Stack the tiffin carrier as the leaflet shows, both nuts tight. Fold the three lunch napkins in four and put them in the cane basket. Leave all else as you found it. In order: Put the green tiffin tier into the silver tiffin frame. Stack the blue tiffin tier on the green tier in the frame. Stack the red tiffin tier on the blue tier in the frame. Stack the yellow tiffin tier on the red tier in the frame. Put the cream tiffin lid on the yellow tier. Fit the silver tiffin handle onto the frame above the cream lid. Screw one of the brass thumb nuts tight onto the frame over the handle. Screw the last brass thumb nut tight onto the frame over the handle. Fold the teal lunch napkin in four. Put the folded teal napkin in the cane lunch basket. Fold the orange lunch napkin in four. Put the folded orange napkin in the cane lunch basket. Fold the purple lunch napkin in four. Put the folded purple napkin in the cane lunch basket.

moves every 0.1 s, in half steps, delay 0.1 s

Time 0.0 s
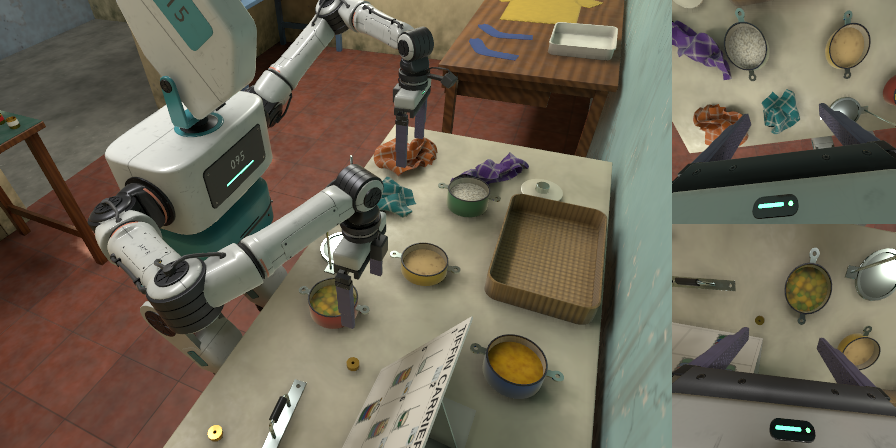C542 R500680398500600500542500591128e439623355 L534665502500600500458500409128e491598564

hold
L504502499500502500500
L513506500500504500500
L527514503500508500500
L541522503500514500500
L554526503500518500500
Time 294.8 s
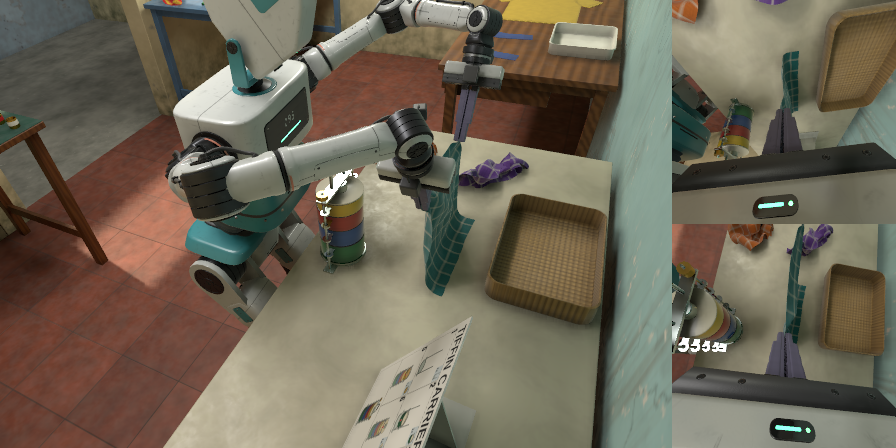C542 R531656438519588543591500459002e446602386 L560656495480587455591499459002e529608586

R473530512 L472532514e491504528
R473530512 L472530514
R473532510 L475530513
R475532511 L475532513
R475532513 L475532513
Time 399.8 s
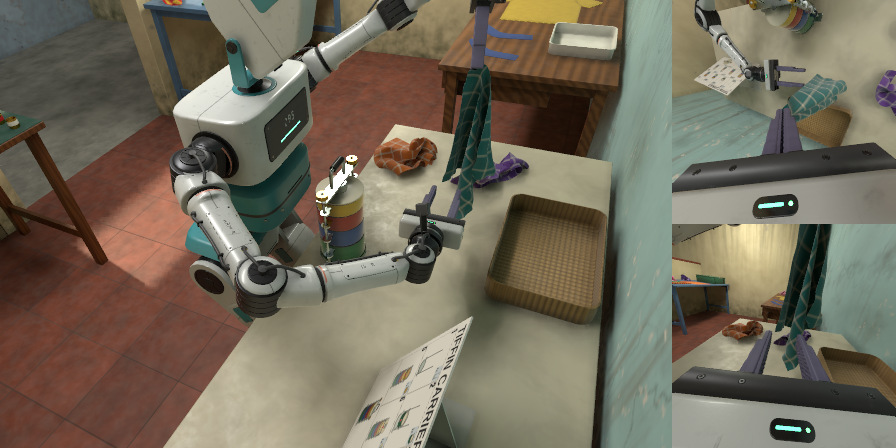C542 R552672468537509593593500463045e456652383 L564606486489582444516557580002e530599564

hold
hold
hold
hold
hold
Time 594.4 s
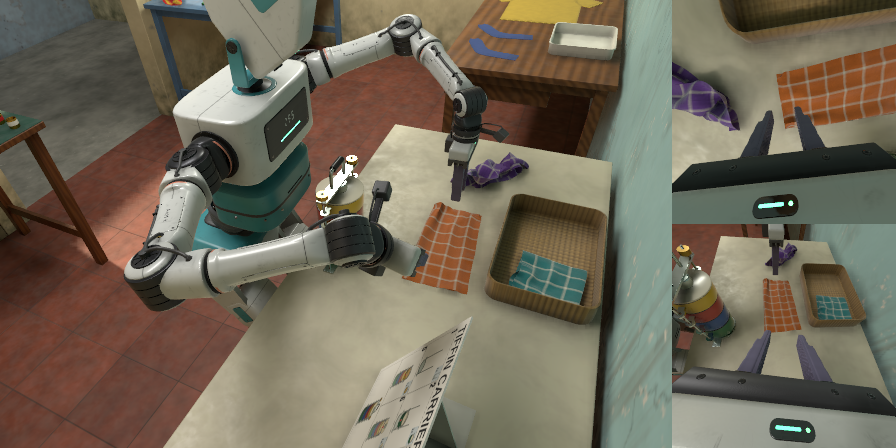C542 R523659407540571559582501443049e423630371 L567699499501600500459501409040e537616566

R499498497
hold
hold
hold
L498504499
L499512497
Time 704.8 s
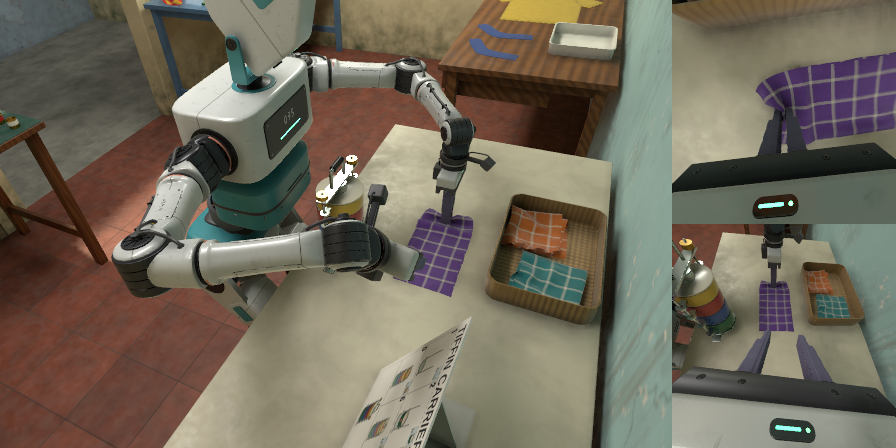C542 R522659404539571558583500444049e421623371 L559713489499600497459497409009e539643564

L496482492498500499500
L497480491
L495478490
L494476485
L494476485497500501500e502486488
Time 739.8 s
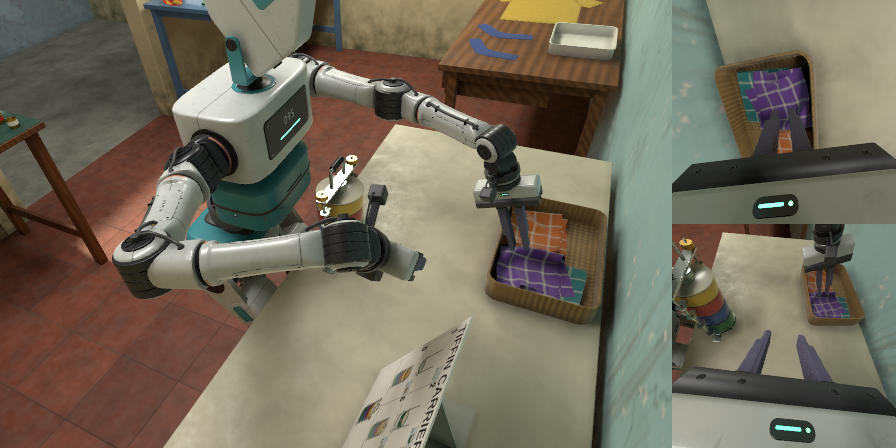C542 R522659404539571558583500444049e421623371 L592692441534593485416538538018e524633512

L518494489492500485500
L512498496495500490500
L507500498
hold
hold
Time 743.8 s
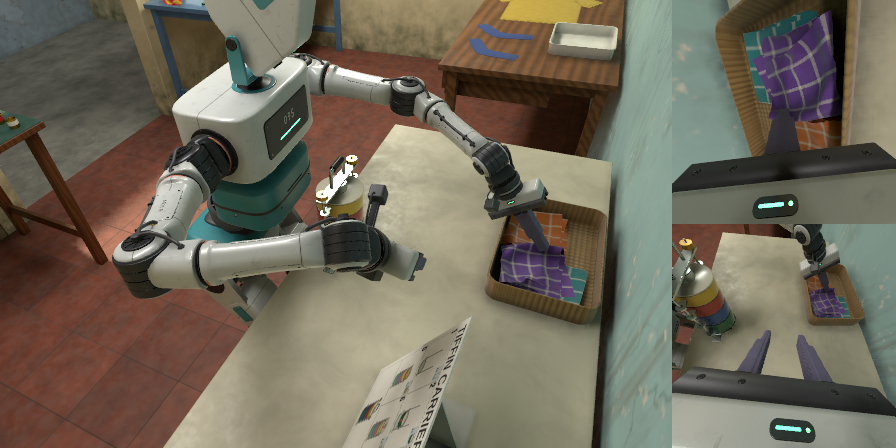C542 R522659404539571558583500444049e421623371 L609703451554581476427559534000e535641532

L485462495
L485462495
L485464495
L487468496
L491480497
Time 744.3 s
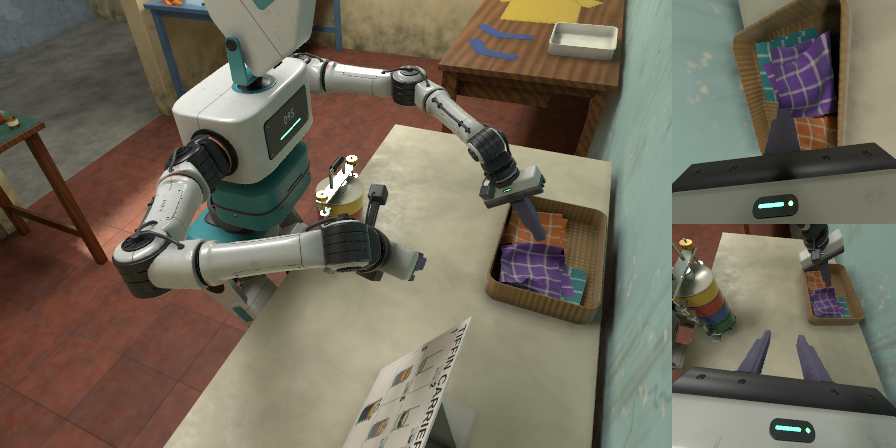C542 R522659404539571558583500444049e421623371 L605693450554581476427559534000e536635533

L495488496
hold
L500498500
hold
hold
L504502499498500499500
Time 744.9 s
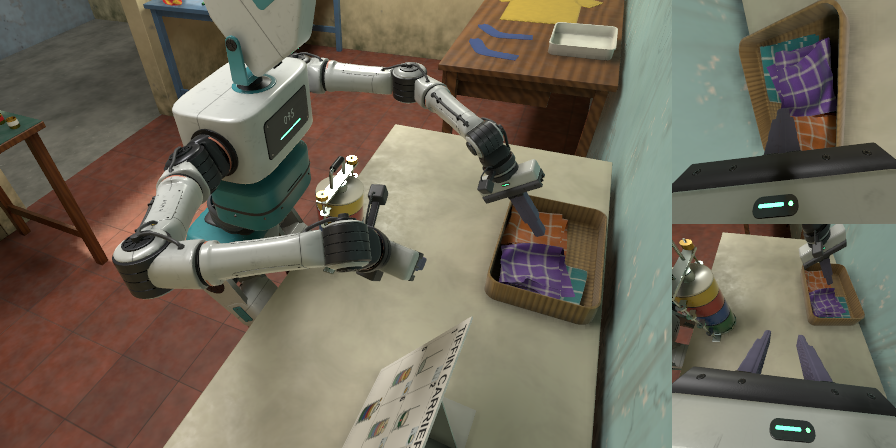C542 R522659404539571558583500444049e421623371 L604690449554581476427559534000e536634533

L509506499499500497500
L518512497497500495500
L527518494497500495500
L533522496498500493500
L533522496496500492500
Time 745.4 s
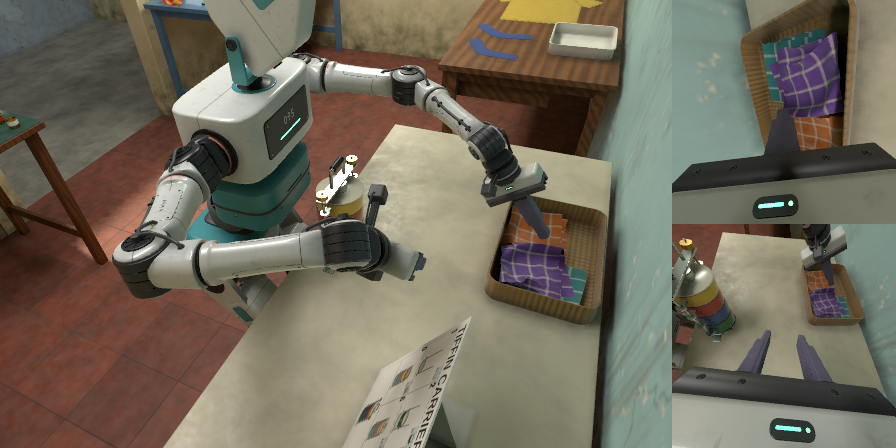C542 R522659404539571558583500444049e421623371 L609693448557579475429562533000e535637531

L533522496496500492500
L530522497496500492500
L523520501
L516520503499500497500
L513516504
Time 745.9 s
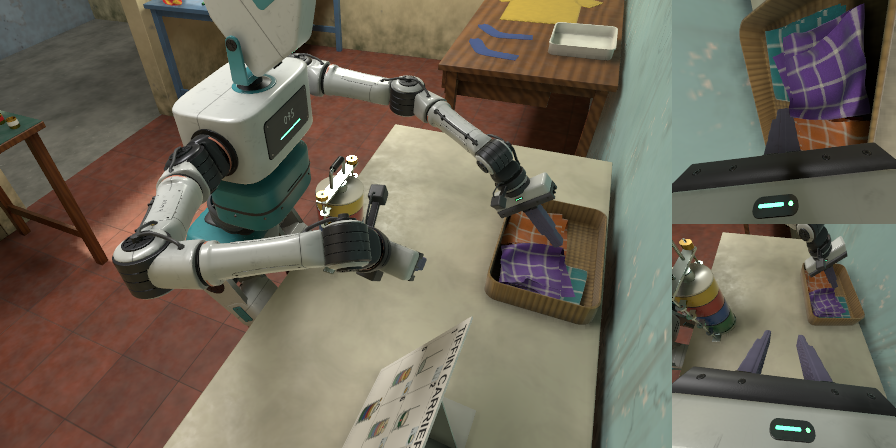C542 R522659404539571558583500444049e421623371 L617699448561575473432567531000e533642528

L510514508
L508514509
L505512510
L505510510
L505510510
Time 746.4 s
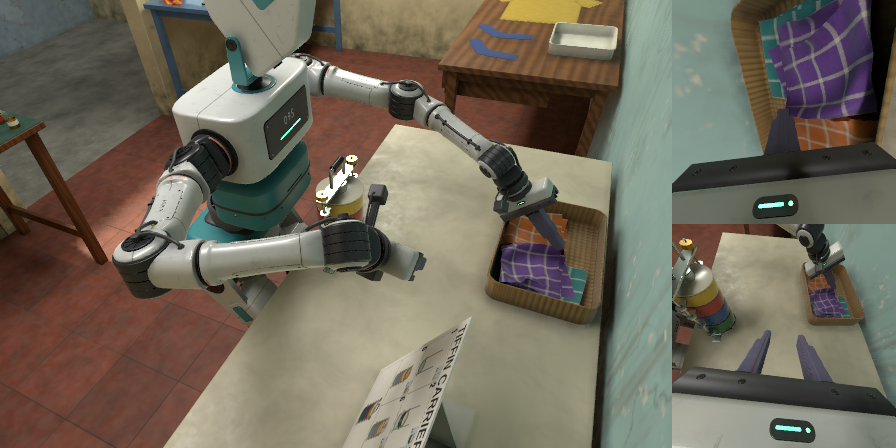C542 R522659404539571558583500444049e421623371 L619703451561574472433567531000e534644529

L505512510
L503512509
L503510509
L504510508
L504510506
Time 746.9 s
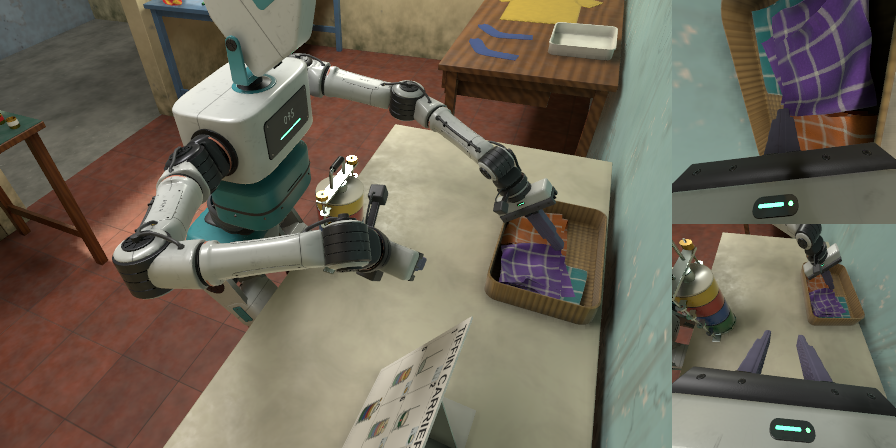C542 R522659404539571558583500444049e421623371 L620706453561574473433567531000e534645531

L503508505
L501508504
L501508503
hold
L500502500
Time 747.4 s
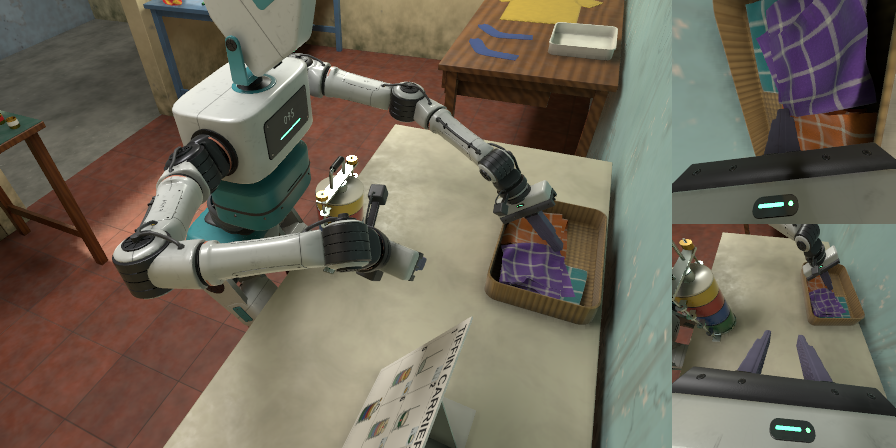C542 R522659404539571558583500444049e421623371 L621708454561574473433567531000e534647532

L500498500
L500496500
L499490502
L499484502
L497478501e506484508
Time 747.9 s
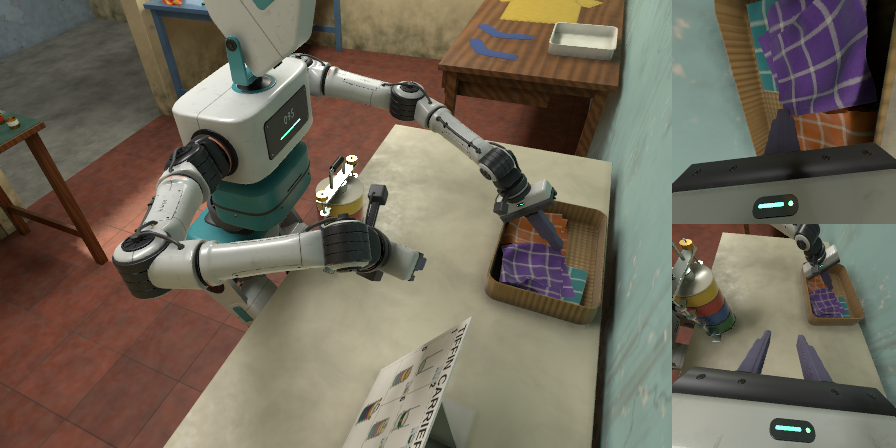C542 R522659404539571558583500444049e421623371 L620706454561574472433567531000e535646532

L496476501e506480508
L494472504
L489468503
L484462505
L482456504
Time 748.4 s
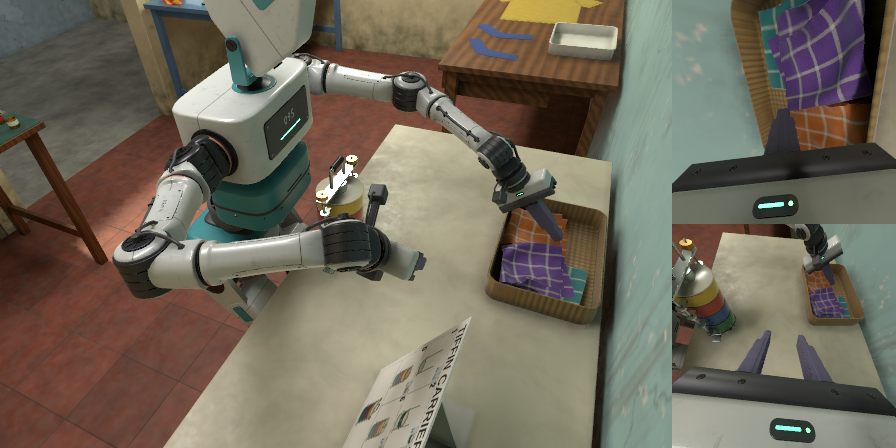C542 R522659404539571558583500444049e421623371 L618698455561574473433567531000e537640537

L479454506
L479454506
L482460504
L482464503
L489474503
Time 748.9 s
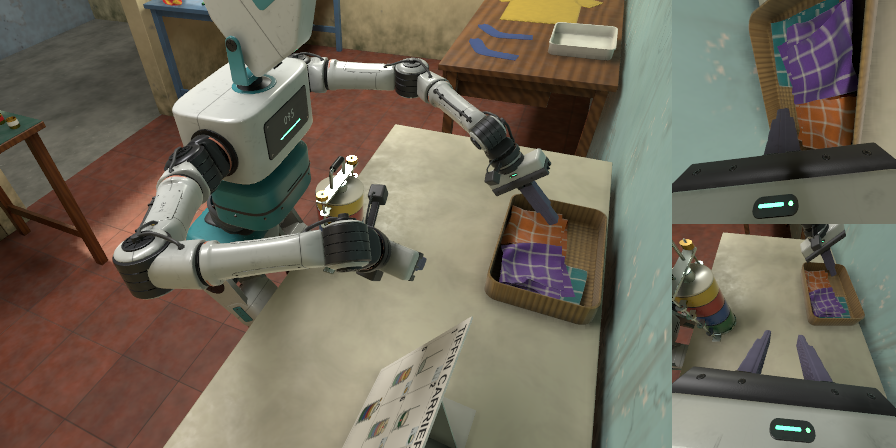C542 R522659404539571558583500444049e421623371 L612685457561574472433567531000e538634543

L493484502
L496494501
hold
hold
L497492501500500500510e499486502
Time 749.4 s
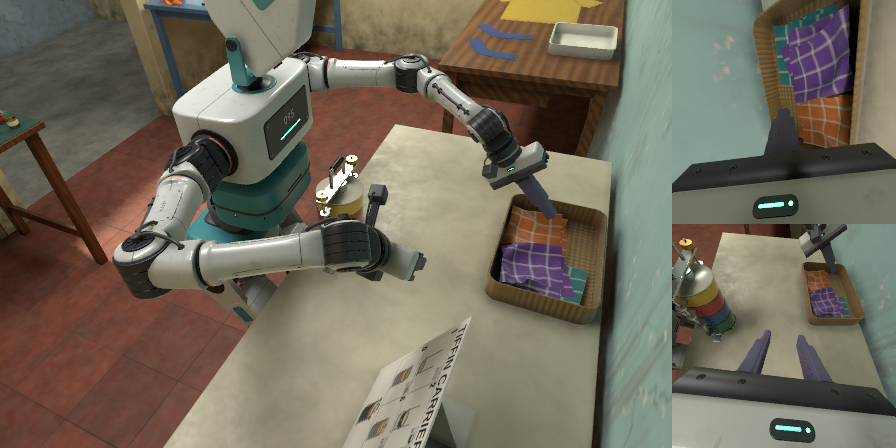C542 R522659404539571558583500444049e421623371 L611684457561574473433567531000e538633543

L494482506499500502512e502484507
L489470513501498503500e501484515
L485466520503498503522e501476517
L481460525501498503500e503476524
L478458528501496504509e501476530
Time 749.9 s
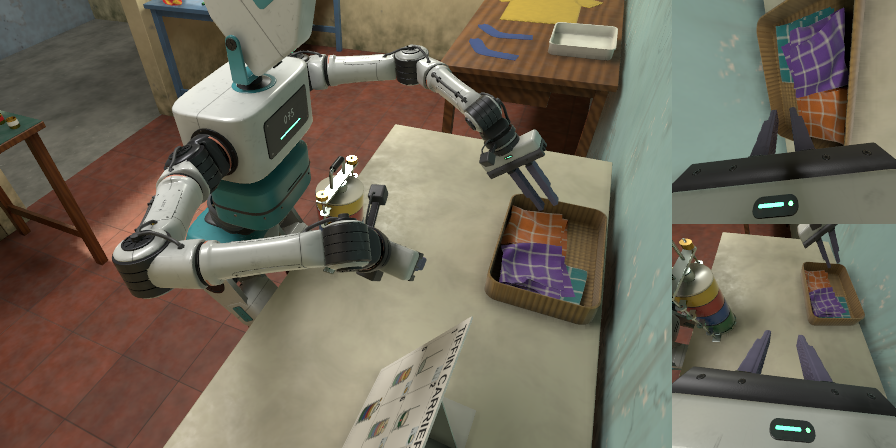C542 R522660404539571558583500444049e421623371 L608676461560576474431566530022e539627548

L473458535503496505500
L470464540503496505509
L470464545501498504500
L469466549501498504509
L463468555503496505500
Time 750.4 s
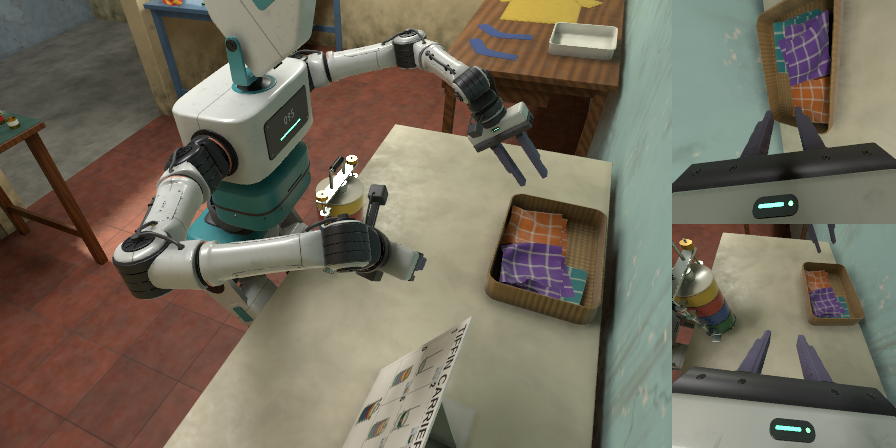C542 R522659404539571558583500444049e421623371 L600665473558578476428563529049e538621560

L461468561503496505509
L460470565503498505500
L456472570503498505508e487484563
L453474573503496505500e482480566
L455476571503496505504
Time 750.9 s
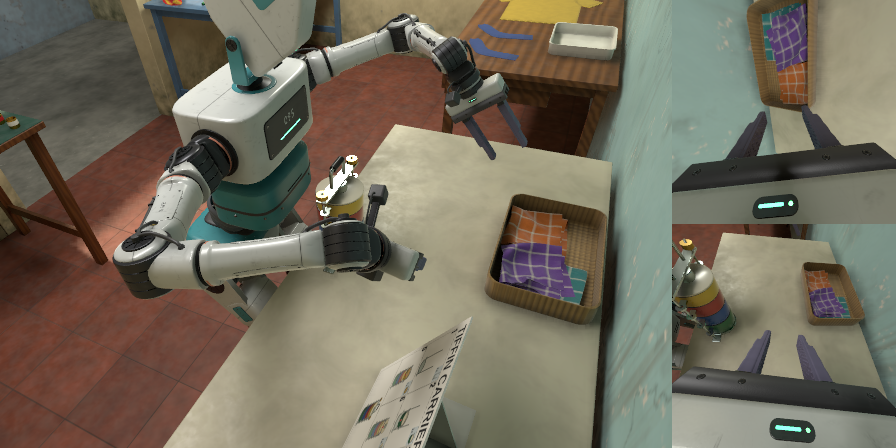C542 R522659404539571558583500444049e421623371 L588657491556580479425560528066e535616577

L466484558
L476490540
L487496521
hold
hold
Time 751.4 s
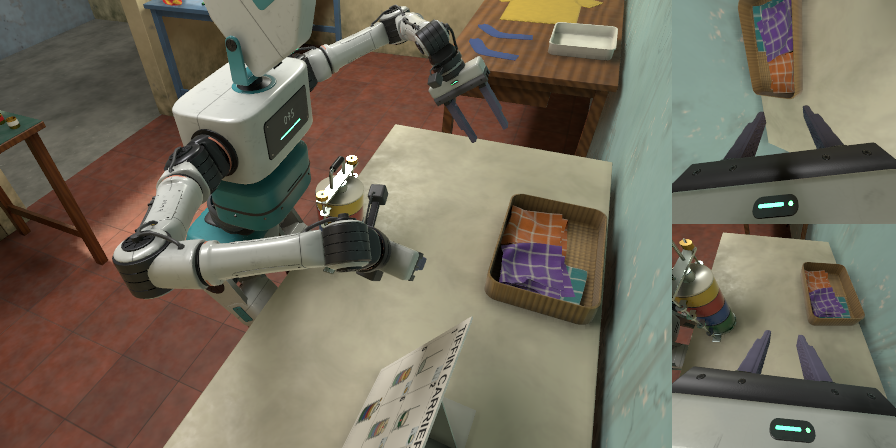C542 R522659404539571558583500444049e421623371 L582654500555581480423558527070e532616586

hold
hold
hold
hold
hold
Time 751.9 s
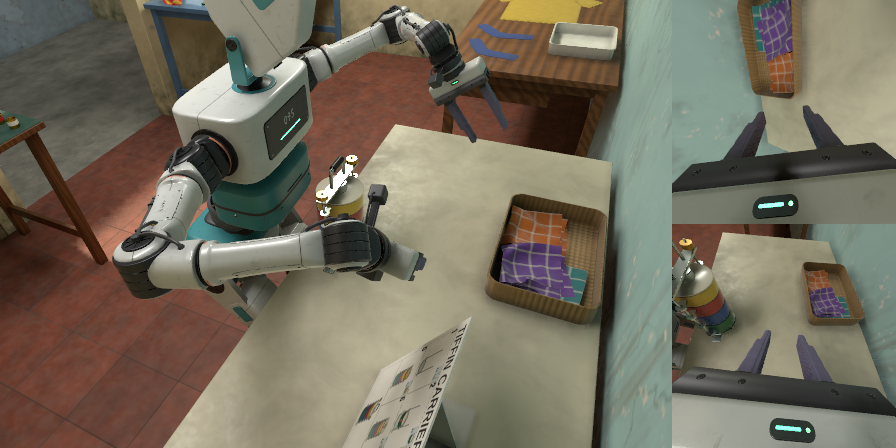C542 R522659404539571558583500444049e421623371 L582654500555581481423558527070e532616586

hold
hold
hold
hold
hold
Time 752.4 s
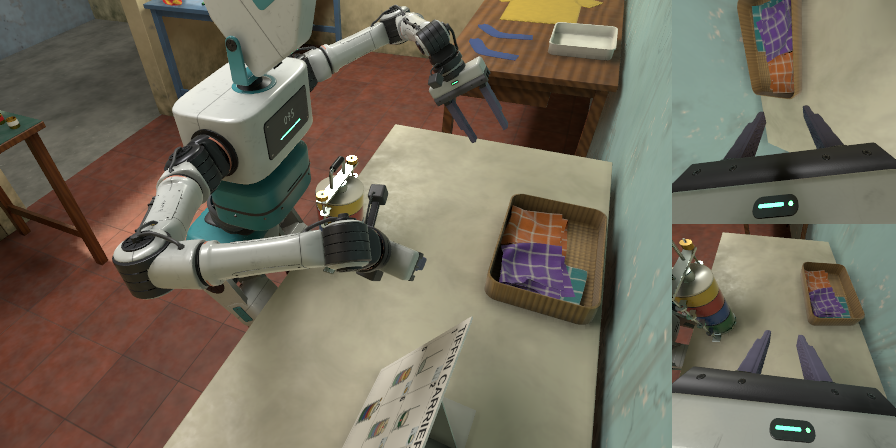C542 R522659404539571558583500444049e421623371 L582654500555581481423558527070e532616586

done
